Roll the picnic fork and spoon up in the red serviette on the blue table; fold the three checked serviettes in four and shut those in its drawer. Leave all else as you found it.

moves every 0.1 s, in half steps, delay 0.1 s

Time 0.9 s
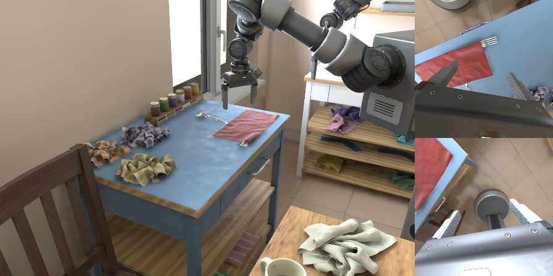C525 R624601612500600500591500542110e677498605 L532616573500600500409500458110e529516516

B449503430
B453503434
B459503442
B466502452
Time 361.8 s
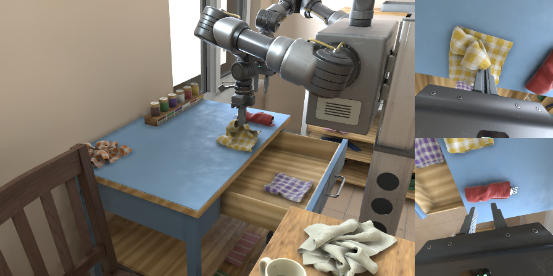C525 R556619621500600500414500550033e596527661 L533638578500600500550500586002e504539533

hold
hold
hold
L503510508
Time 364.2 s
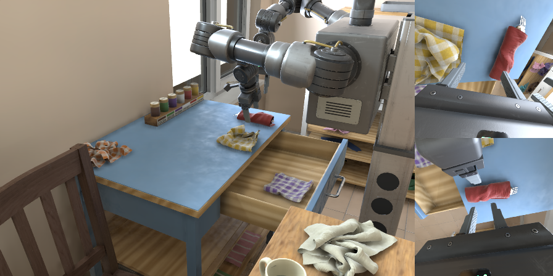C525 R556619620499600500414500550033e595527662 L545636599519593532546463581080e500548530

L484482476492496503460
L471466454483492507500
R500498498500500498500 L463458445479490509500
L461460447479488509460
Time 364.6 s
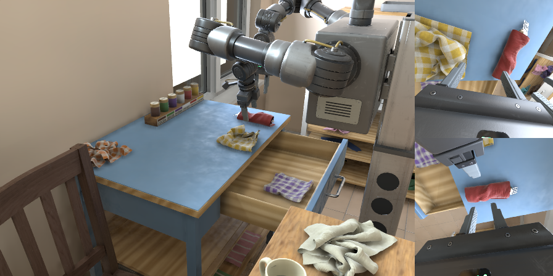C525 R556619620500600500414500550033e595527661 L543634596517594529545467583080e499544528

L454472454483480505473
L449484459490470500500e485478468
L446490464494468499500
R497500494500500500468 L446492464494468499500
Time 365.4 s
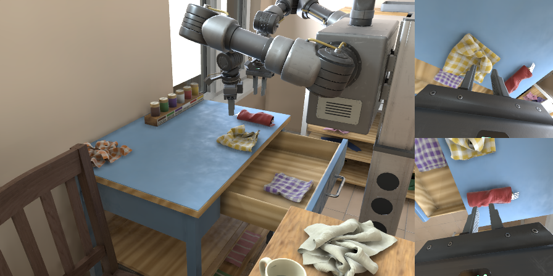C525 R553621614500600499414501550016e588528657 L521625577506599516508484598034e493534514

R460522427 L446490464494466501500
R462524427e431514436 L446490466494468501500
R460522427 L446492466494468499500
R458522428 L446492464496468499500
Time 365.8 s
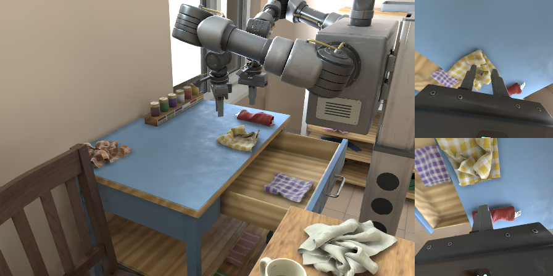C525 R545625600501600500414501550000e573532645 L510623570503599514487487598034e489533506

R458524426 L444492464496468499500e491490465
R460524427 L446492466494468499500
R466530434 L446490466494466499500
R471536444 L446490464496466501500
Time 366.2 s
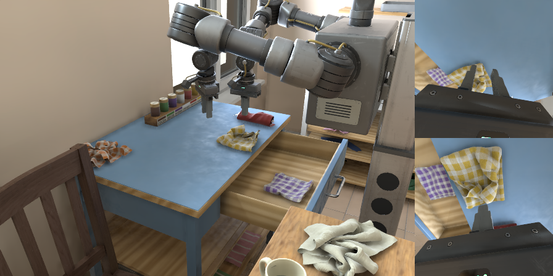C525 R535631582501600500414501550000e561536631 L497621562501600510461492592034e487532498

R474540447 L446490464496468501500
R474536451 L446492466494468499500
R483522470e482514464 L446492466494468499500
L446492466494468499500
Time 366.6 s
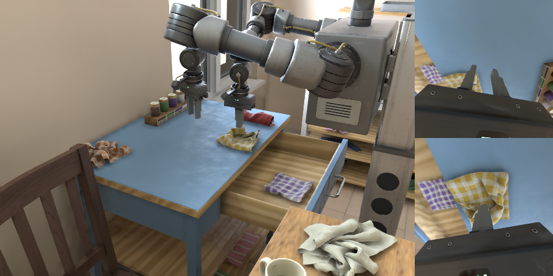C525 R529639571501600500414501550000e553543620 L485619554500600506439495579034e485532492

L446490466494468499500e503480483
L446490466496468499500e506476487
L446490466496468501500
L448492468496470501500
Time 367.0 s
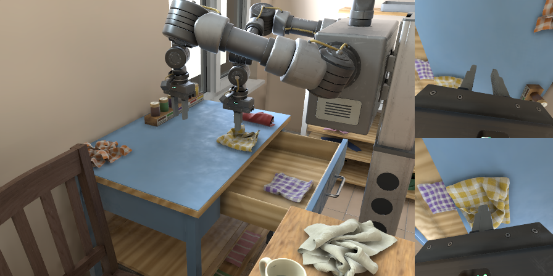C525 R528640569500600500414501550000e553544618 L475618548500600503424498565034e485529488

R500500498 L468494479496480501500
L491498493
hold
hold
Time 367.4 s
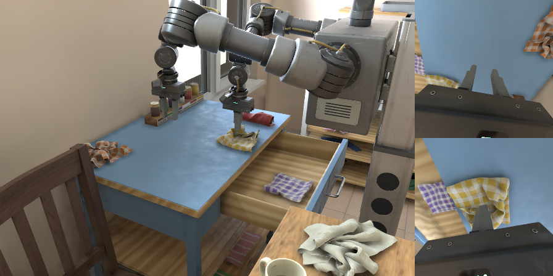C525 R528640569500600500414501550000e553544618 L466616542500600500413500550034e485529486

hold
hold
L500500500
R500500500
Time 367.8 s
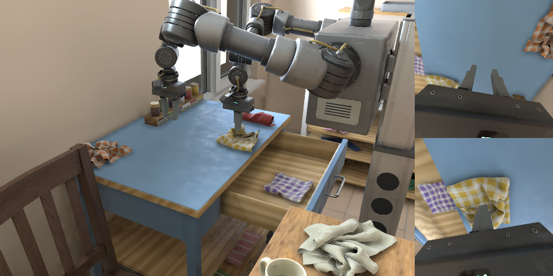C525 R528640569500600500414501550000e553544618 L466616542500600500413500550034e485529487

hold
hold
R500522500
R502544502
R502556502502498500500
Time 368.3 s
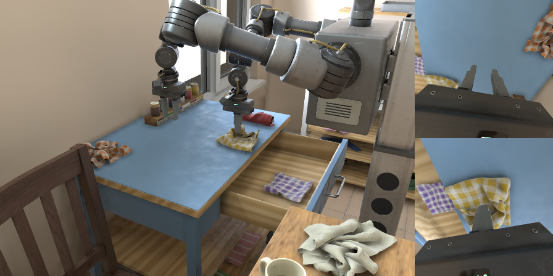C525 R528642569500600500414500550000e552545618 L466616542500600500413500550034e485529487

R503552504502498500515
R505532505
R505510509500500502530
R508500511
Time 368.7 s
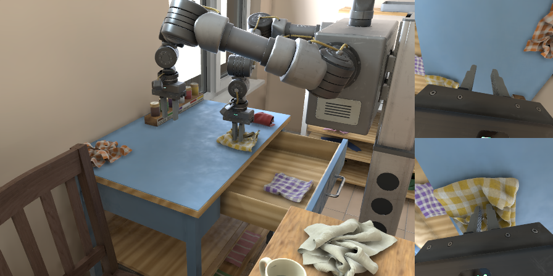C525 R529652570501600500413500550020e551553618 L466616542500600500413500550034e485529487

R506498511500500500516
R505498509
R505500507500500500514
R505500507
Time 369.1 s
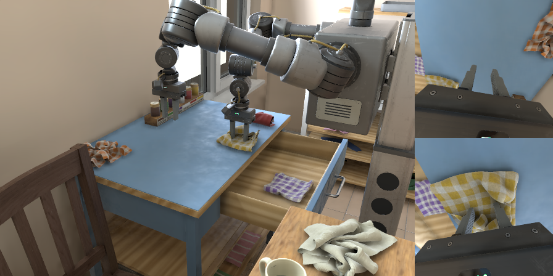C525 R530652572500600500413500550050e552553620 L466616542500600500413500550034e485529487

R505500507500500500515
R505498507
R505500507500500500514
R505500507
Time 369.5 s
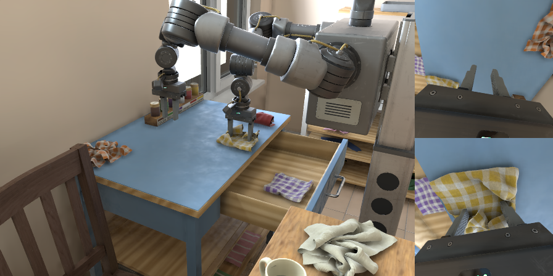C525 R531652574500600500413500550078e553552622 L466616542500600500413500550034e485529487

R507500507500500500509
R507500509
R506500511500500500508e503490506
R506500511e505492509
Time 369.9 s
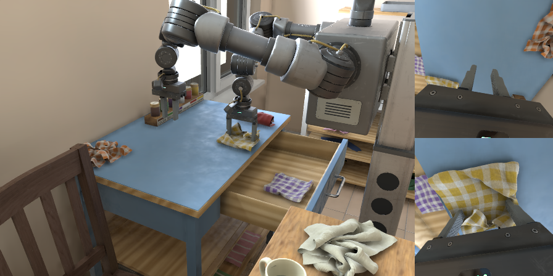C525 R532652575500600500413500550094e554552623 L466616542500600500413500550034e485529487

R506498511500500500508
R508500511
R506498511
R507502509
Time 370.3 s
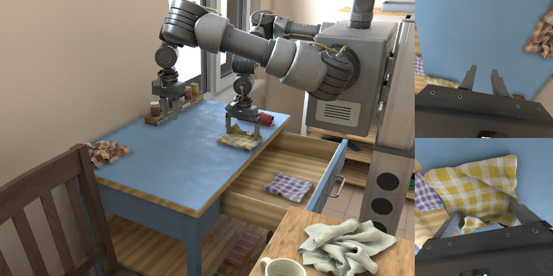C525 R534652578500600500413500550110e555551626 L466616542500600500413500550034e485529486

R503500508
hold
hold
hold
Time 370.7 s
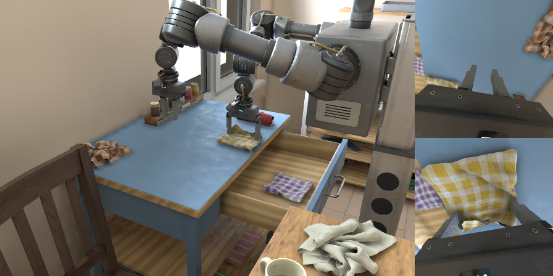C525 R534652579500600500413500550110e556551627 L466616542500600500413500550034e485529486

hold
hold
hold
R502500500
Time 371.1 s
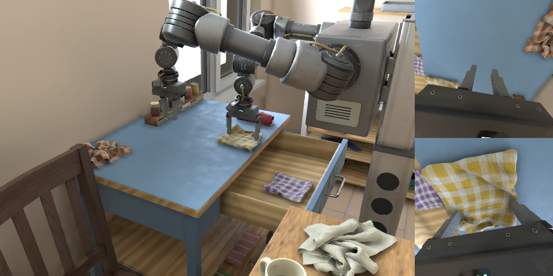C525 R534652579500600500413500550110e556551627 L466616542500600500413500550034e485529486

hold
R502498502
R505498507
R508498515
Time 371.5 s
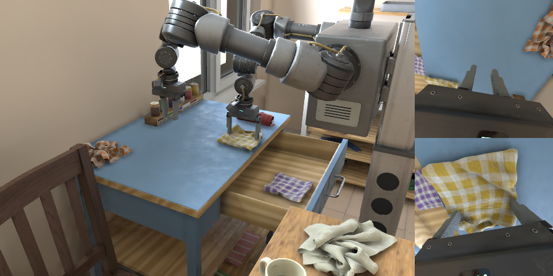C525 R535652580500600500413500550110e556551627 L466616542500600500413500550034e485529486

R511498519500502500500
R511496519
R511496519
R513498518
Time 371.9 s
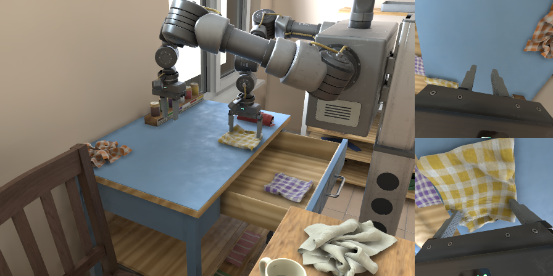C525 R537651583500600500414500550110e558551631 L466616542500600500413500550034e485529486

R513498520
R513494520
R514480522
R512464522500500500490
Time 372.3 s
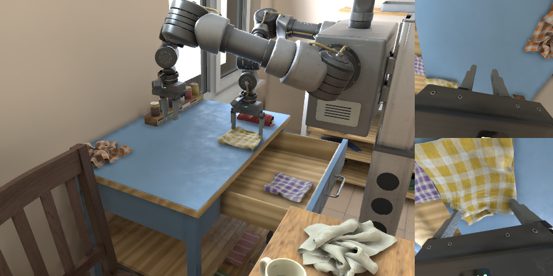C525 R540650588500600500414500550110e561550635 L466616542500600500413500550034e485529486

R505450509500500500490
R499442496500500500460
R494438489500500500460e507446493
R494438489500500500461
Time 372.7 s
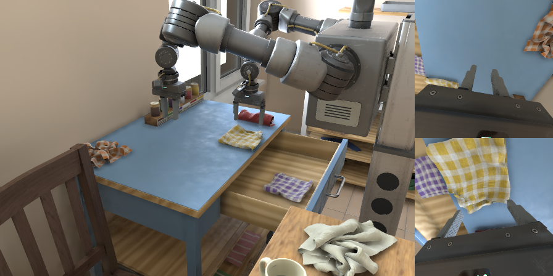C525 R540641589500600500414500550099e564543638 L466616542500600500413500550034e485529486

R494438489
R495444491
R497468494
R500490498
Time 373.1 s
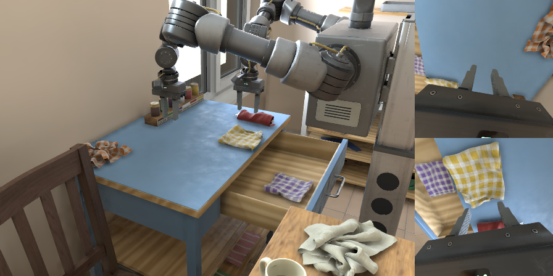C525 R539627587499600500414499550060e566532636 L466616542500600500413500550034e485529486

hold
hold
R495506493500484498476
R491510483500470498500
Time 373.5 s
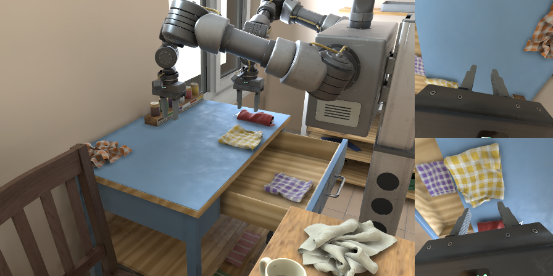C525 R539626587500600500413500549060e566531635 L466616542500600500413500550034e485529486

R489512479500466500500
R489512479500466500500
R489512479500464500500
R489512479500466500500e484502474
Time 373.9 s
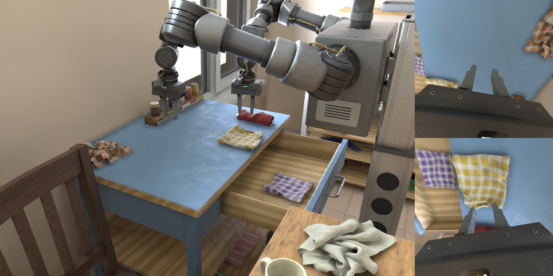C525 R536629582501600500403501526036e562533631 L466616542500600500413500550034e485529486

R491512479500466500500e486496472
R489512481500466500500e486500474
R489512479500464500500e486506476
R489512479500464498500
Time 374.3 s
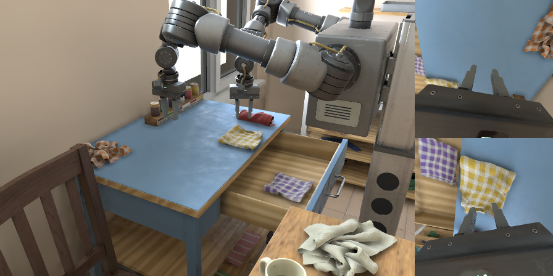C525 R534631579501600500400501503036e559533626 L466616542500600500413500550034e485529486

R489512479500466498500
R491510481500466500500
R491512479500464500500
R489512479500464500500
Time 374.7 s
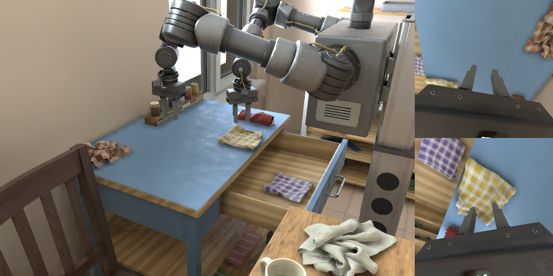C525 R532634574502600501404502473036e556534621 L466616542500600500413500550034e485529486

R489512479500466500500
R489512481500466500500
R489512481500466500500
R491510479500466500500
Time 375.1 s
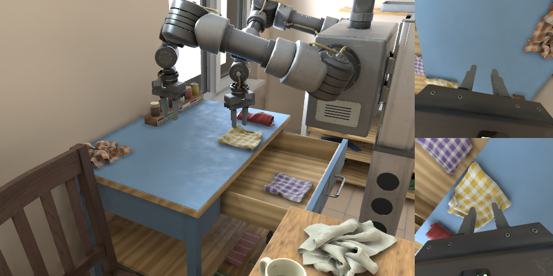C525 R529637570502600501414502449036e554536615 L466616542500600500413500550034e485529486

R491510479500466500500
R489512479500466500500
R489512479500466500500e491498467
R489512479502464500500
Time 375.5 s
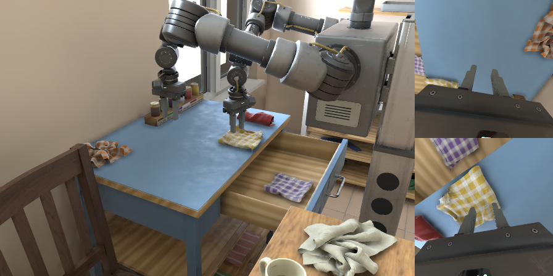C525 R527639565502600502430503429036e552537610 L466616542500600500413500550034e485529486

R489512481500466500500
R491510481500468498500
R494506489500480498500
hold
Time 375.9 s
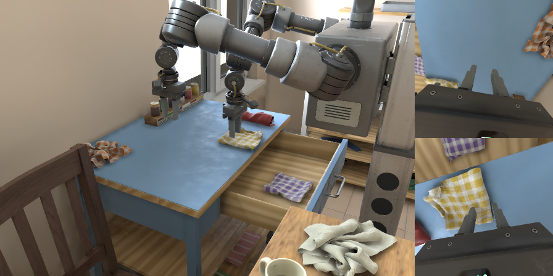C525 R525642561503600503449504414036e550537603 L466616542500600500413500550034e485529486

hold
R502500500500500502500
hold
hold
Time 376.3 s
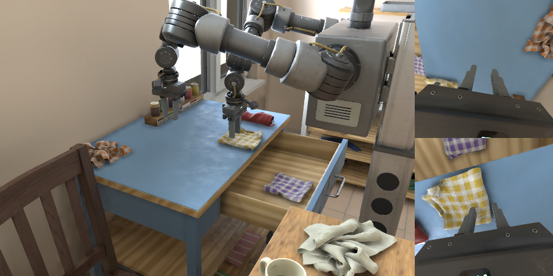C525 R525642561502600503450504413036e550537602 L466616542500600500413500550034e485529486

R500520502500500500504
R502540502
R502550502e490550504
R500544502e493550509
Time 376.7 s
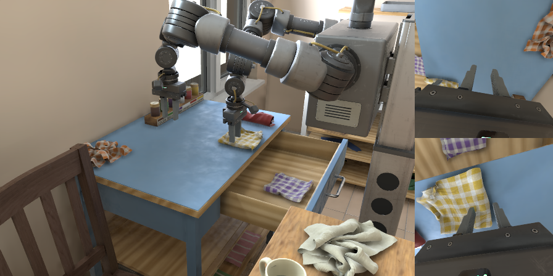C525 R525647561502600503450504413040e549541602 L466616542500600500413500550034e485529486

R502528502e497532507
R502508500e499516504
Re500500502
hold
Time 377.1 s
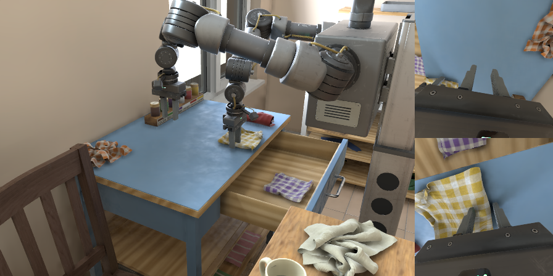C525 R525652561502600503450504413040e548548604 L466616542500600500413500550034e485529486

hold
hold
R500502500
R500504500
R500504500
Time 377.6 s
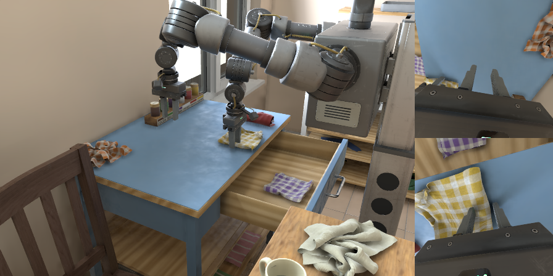C525 R525652561502600503450504413040e548548603 L466616542500600500413500550034e485529486

R500504500
R500506500
R500506500500500500494
R502504502
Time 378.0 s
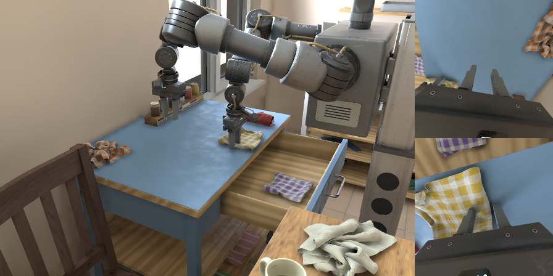C525 R525653561502600503450504413040e548549603 L466616542500600500413500550034e485529486

R503504504500500500489
R503504504
R502506502498500500494
R502504502
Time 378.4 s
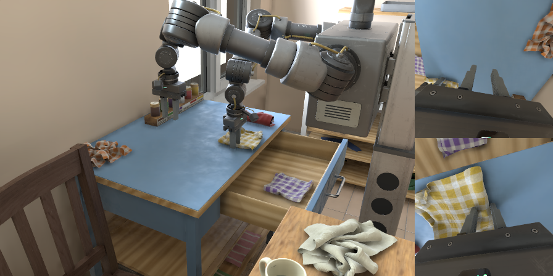C525 R525653562502600503450504413030e548549604 L466616542500600500413500550034e485529486

R502504502498500500494
hold
R500504502500500500494
R503504504
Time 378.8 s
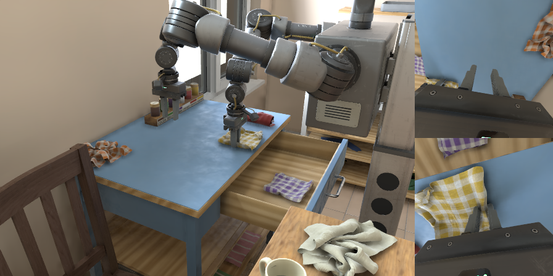C525 R526653562502600503450503413018e548548605 L466616542500600500413500550034e485530486

R503506504500500498493
R503504506500500498493
R503504508500500500495
R503506506500500500495
